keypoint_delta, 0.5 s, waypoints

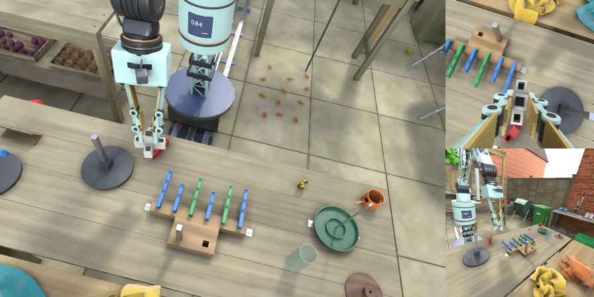R -128 642 458, 1 95 -31, -100 1 1, 25. Base. Camera 1679, 10 83 55, 99 -12 0

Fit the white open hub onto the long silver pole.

R385476504458502499507500505 B501500500
